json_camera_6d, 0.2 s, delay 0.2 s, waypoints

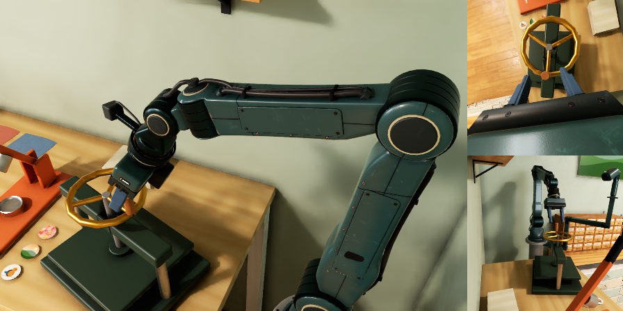R -182 61 756, -43 54 72, 40 -61 69, 58. Camera 843, 0 -75 -66
{"arm": {"position": [-0.182, 0.061, 0.756], "rotation": [-0.812, -0.582, -0.044, 0.398, -0.607, 0.688], "gripper": 0.058}}

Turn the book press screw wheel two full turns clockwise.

{"arm": {"position": [-0.182, 0.011, 0.712], "rotation": [-0.810, -0.585, -0.043, 0.399, -0.603, 0.691], "gripper": 0.110}}
